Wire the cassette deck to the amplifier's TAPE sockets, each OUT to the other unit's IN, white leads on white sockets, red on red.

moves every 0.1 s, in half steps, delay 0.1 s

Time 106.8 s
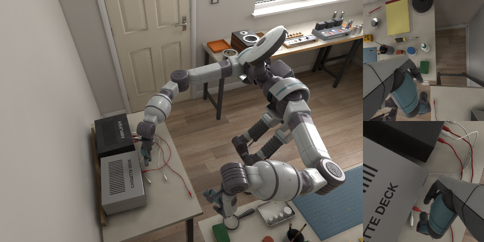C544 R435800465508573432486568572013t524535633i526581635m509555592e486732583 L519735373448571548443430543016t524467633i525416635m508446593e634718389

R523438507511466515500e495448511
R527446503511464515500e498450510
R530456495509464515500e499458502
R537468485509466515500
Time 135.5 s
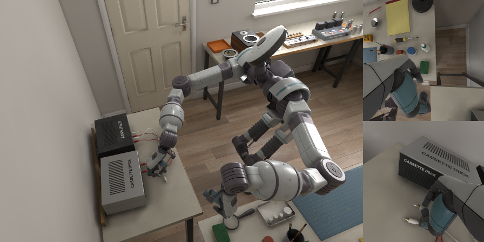C544 R453806453517598488403514478000t523545632i528569635m509556578e488743580 L519735373448571548443430543016t524467633i525416635m508446593e634718389

R500484504499538487500
R500486506498538488500e503494482
R501488507500540489500e504494484
R504490510501540487500e504498484
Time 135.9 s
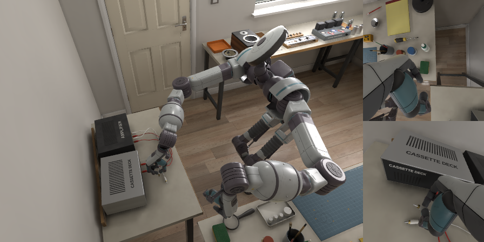C544 R453803454521596481403523505000t523545632i528569635m509556578e489743577 L519735373448571547443430543016t524467633i525416635m508446593e634718389

R507496514499540487500e503504493
R506498516499540487500
R508500518499538487500
R508500516499538487500
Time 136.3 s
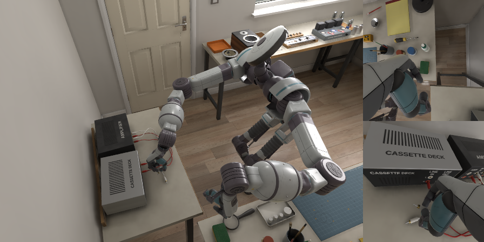C544 R454802456524593473410532531000t523545632i528569635m509556578e490743575 L519735373448571548443430543016t524467633i525416635m508446593e634718389

R508502518499538487500
R508500516499540487500
R508502518501540487500e503508499
R508500516501540487500e503504499
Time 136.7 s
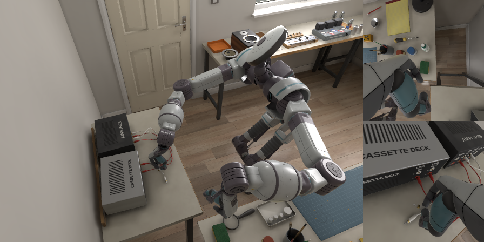C544 R456802459524591465426540554000t523545632i528569635m509556578e491746575 L519735373448571548443430543016t524467633i525416635m508446593e634718389

R508500518499538487500
R510500517499538487500
R509502519499538487500
R510502517499540487500
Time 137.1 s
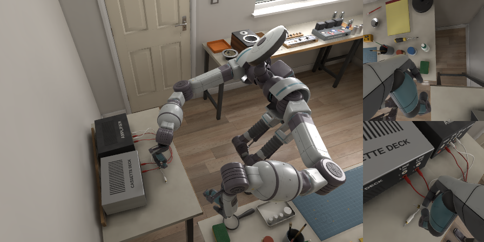C544 R458802463521588458447546571000t523545632i528569635m509556578e491749576 L519735373448571548443430543016t524467633i525416635m508446593e634718389

R508502518499540487500
R508500516499538487500e500504506
R508500516499536487500e494488510
R509500515500532489500e494486510
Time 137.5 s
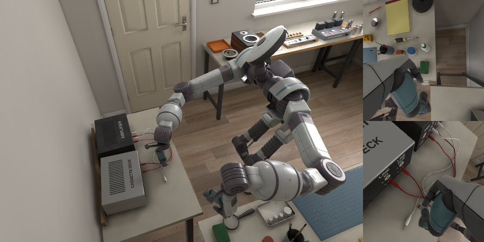C544 R459802466516586452473551581000t523545632i528569635m509556578e491752577 L519735373448571548443430543016t524467633i525416635m508446593e634718389

R508502512499526491500e496498509
R504500506500516494500
hold
hold
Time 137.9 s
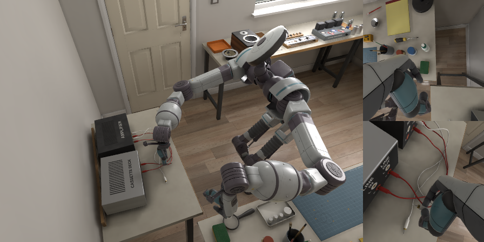C544 R460802468513585449489552584000t523545632i528569635m509556578e491751579 L519735373448571548443430543016t524467633i525416635m508446593e634718389

hold
hold
R476500494500502500500
R452500486
R429500479499504502500
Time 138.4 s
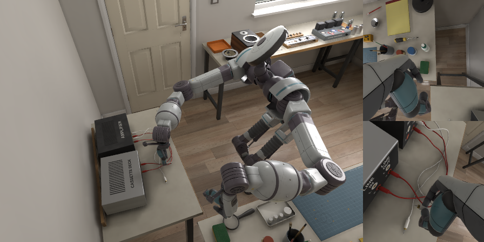C544 R459802468513585449489552585000t523545632i528569635m509556578e491751578 L519735373448571547443430543016t524467633i525416635m508446593e634718389

R419500475499504502500
R422500478499504502500
R434500481499504502500
R454500485e512478466
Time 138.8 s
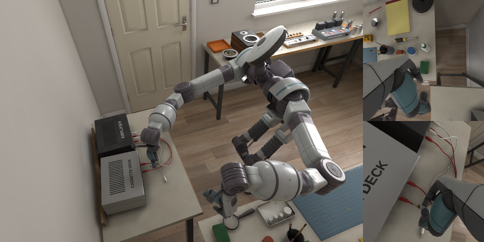C544 R444802463512585449491553585000t523545632i528569635m509556578e493746568 L519735373448571547443430543016t524467633i525416635m508446593e634718389

R467500491e508482475
R476500494e507488483
R483500495e506492485
R487500495
